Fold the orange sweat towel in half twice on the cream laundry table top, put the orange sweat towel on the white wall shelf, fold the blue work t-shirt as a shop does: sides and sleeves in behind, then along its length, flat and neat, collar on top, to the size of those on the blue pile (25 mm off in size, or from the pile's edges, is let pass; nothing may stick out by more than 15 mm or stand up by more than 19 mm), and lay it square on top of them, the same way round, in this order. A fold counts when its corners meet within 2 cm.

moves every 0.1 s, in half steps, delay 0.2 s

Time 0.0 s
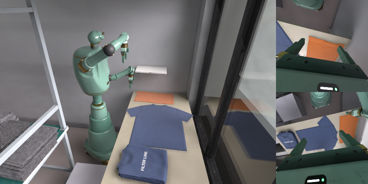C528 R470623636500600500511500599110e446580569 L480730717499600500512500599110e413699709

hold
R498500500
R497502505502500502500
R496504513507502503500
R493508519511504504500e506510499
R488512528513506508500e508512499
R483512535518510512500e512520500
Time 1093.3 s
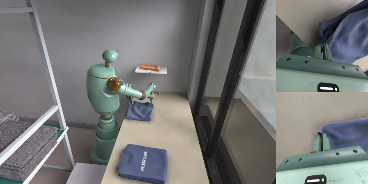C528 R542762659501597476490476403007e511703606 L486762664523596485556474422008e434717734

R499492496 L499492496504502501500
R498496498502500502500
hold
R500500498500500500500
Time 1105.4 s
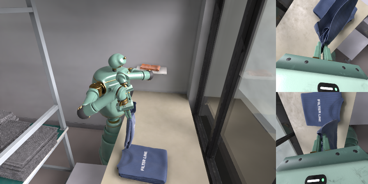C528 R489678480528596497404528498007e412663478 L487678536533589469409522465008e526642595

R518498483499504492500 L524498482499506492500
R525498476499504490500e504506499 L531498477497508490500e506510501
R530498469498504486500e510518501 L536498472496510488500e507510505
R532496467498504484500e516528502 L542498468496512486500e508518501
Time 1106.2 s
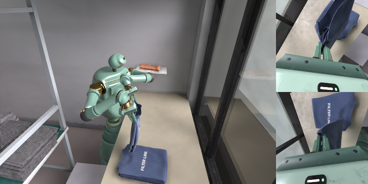C528 R500678468543590493410543501007e417670478 L501678525542582461409535477008e529650595

R535496465498504484500 L542498468496512484500e509518505
R535496465496504484500 L541498466496514484500e507520503
R536496467495506482500 L541496466496514484500e507528503
R536496467497506482500 L542496468496512484500e504530501
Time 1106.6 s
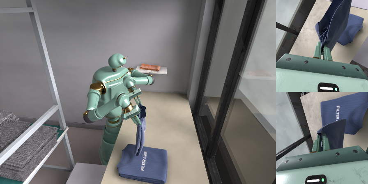C528 R508678460552585490415553503007e422674479 L510678517547576455412545484008e530655595

R536496467497504482500 L542496468496512484500
R538496466495504482500 L541496466496514484500
R538496466496506484500 L541498466494514487500
R536496467496506484500 L542498468494514487500
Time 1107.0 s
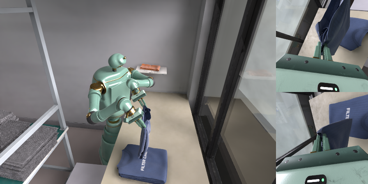C528 R516678453562577487422563505007e427677481 L519677510550569449416554491008e531661595

R536496467496506484500 L542498468494514485500
R536498467496508486500 L540498466492516485500
R538498466494508487500 L538500466492516485500
R538500468494508487500 L540502466492516487500
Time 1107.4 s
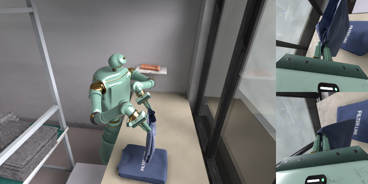C528 R523678445568571482429570507007e432679482 L529677502551562441422562497008e533663597

R538500466496508484500 L540502466492516487500
R538502466496508484500 L540504468492516487500
R538504466494506487500 L538504468492516487500
R538504466494506487500 L540506468492516485500
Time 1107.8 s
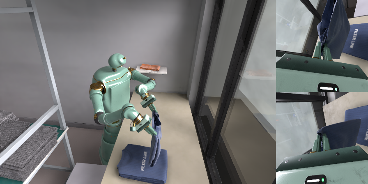C528 R532679437574563477437577508007e438680484 L537679494550554432428569502008e535665598

R538504466494508487500 L540508466492516485500
R538504466494508487500 L538508466492516487500
R538504466496508486500 L536508469492516487500e505496503
R538506468496508486500 L536508469492516487500e502486500
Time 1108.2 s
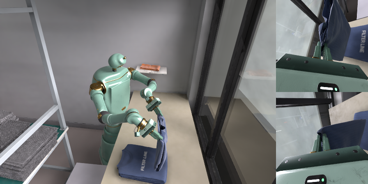C528 R540681430578556471444582508007e445679487 L546681487547546424436577506008e535666599

R534506471496508486500 L534506471494514489500e495484497
R529504476496506488500 L529504476494512489500e493484495
R521500481497504490500 L520504483495510491500e495486497
R516498486497504492500 L513500490495508495500e499490496
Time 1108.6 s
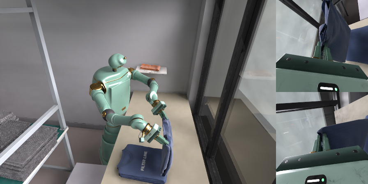C528 R548683423581549467451587509007e452676490 L554683480543538418444582509008e534663598

L507498495
hold
R498496500
hold
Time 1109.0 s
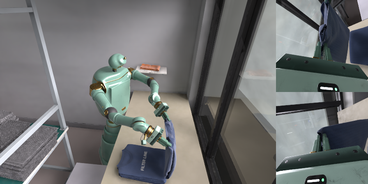C528 R550683421582546465454588508007e455674490 L556684479541536416446584509008e534662597

hold
hold
hold
hold
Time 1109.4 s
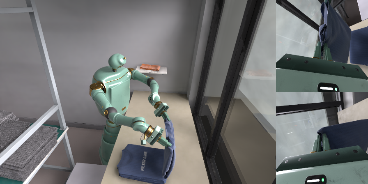C528 R550684421582546465454588508007e455674491 L556683479541536416446584509008e534662597

hold
hold
hold
hold
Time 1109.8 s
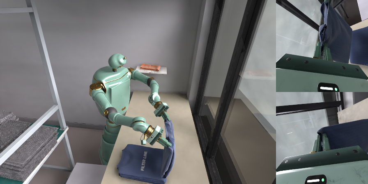C528 R550684421582546465454588508007e455674491 L556683479541536416446584509008e534662597

hold
hold
hold
hold
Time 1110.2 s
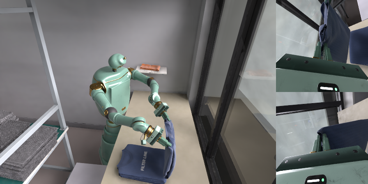C528 R550683421582546465454588508007e455674491 L556683479541536416446584509008e534662597

hold
hold
hold
hold
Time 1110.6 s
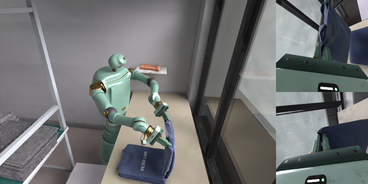C528 R550683421582546465454588508007e455674491 L556683479541536416446584509008e534662597

hold
hold
L498500500
R500500500 L496500501e498492498
R502504500 L494502499e496490499
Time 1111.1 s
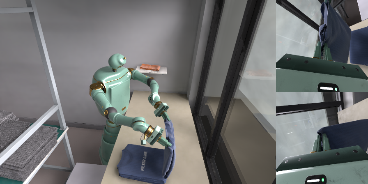C528 R550683421582546465454588508007e455674491 L556684478541536416446584509008e534662597

R504504499498502498500 L494504499e495492497
R504506497 L494508499e495492497
R504508497 L494508499e495492497
R506508497 L494508499e495496497
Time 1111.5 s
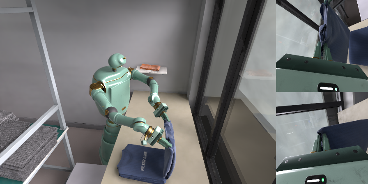C528 R551685421581545464454588508007e456673491 L555685478541536416446584509008e533660597

R504508497500502498500 L494506499e495496497
R504506497 L494506499e495498497
R504506497 L492506497e495504497
R504504497 L492508499
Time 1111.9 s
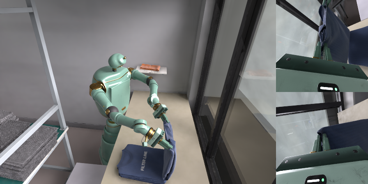C528 R552687420581545463455589508007e457672492 L554687477541536416446584509008e532659596

R504506497 L494506499
R502504500 L496504501
R502500500498502498500 L496502501
R500500500
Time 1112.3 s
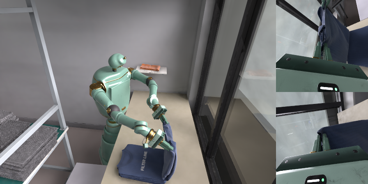C528 R553689420582545463455589508007e459670493 L553689477541536416446584509008e531660595

R500498500500500498500
R498498500
hold
hold
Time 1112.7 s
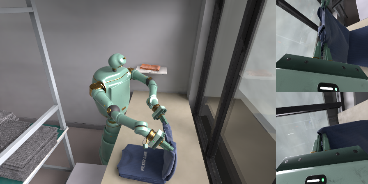C528 R553689419582544463456589508007e459671493 L552689477541536416446584509008e531660595

hold
hold
hold
R498496500
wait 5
R500496502
R500494502 L498496502
R500492500 L500492500
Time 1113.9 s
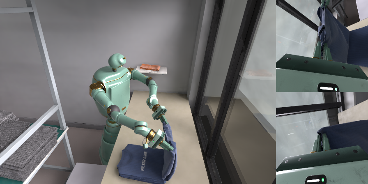C528 R553689419582544463456589508007e459671493 L552689477541536416446584509008e531660595

R500490500 L500488500
R500488500 L498486500
R502488502 L498486502
R502486502 L500488502
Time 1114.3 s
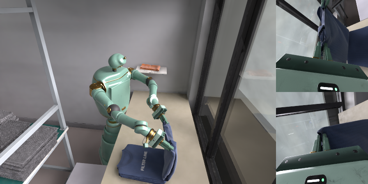C528 R553687419582544463456589508007e460669493 L552687476541536416446584510008e531659595

R500488500 L500490500
R500492500 L498492500
R500494500 L498494500
hold
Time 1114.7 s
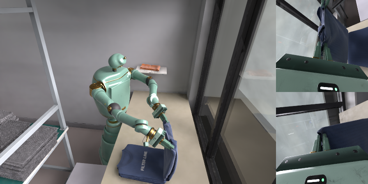C528 R553685419582544463456589508007e461666494 L552685476541536416446584510008e531658595

hold
hold
hold
hold
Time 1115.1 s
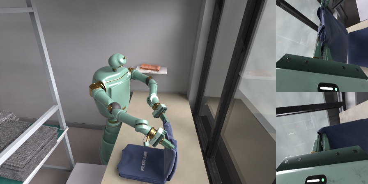C528 R553685419582544463456589508007e461666494 L553685476541536416446584510008e531658595

L498496502
hold
hold
L498498502
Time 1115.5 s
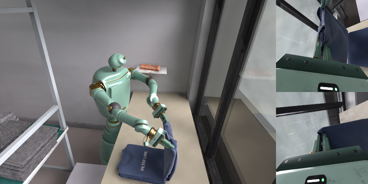C528 R553685419582544463456589508007e461666494 L552685476541536416446584510008e531658595

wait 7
R500498502 L498500502
R502500502 L498502502
R504502501e520458515 L500502502
R505502503e518466512 L500502502
R503502504e505494503 L500504502
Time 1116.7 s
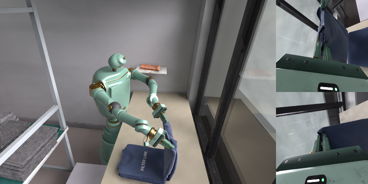C528 R554686419582544463456589508007e463662495 L552685476541536416446584510008e531658595

R498506502e504500501 L498504500
R498506502e508492503 L498506500
R498502500e504500499 L500504502
R500506500e495514495 L500506502
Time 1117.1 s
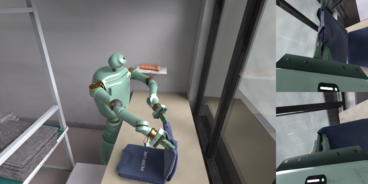C528 R554687419582544463456589508007e464660497 L553687476541536416446584510008e531659595

R500506500e491524491 L500504500
R498504502e490526489 L498502500
R498500502e493516495 L496502503
R498500502
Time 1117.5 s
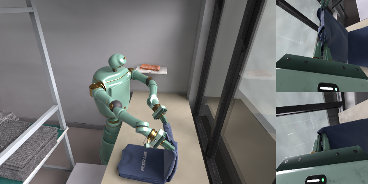C528 R554688419582544463455589508007e463664495 L553688476541536416446584510008e531660595

hold
hold
hold
L498498502
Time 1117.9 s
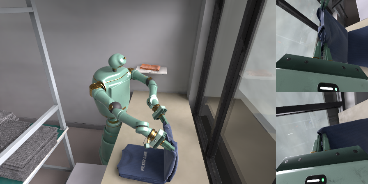C528 R555688419582544463455589508007e462665495 L553689476541536416446584510008e531660595

hold
hold
R498500500 L498500502
R494502499 L494502503
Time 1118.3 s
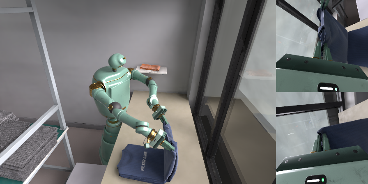C528 R554689419582544463455589508007e462666495 L553689476541536416446584510008e531660595

R488504500 L490504503
R482506503 L488506504
R480510505502498500500 L486510504
R479510505 L485510506
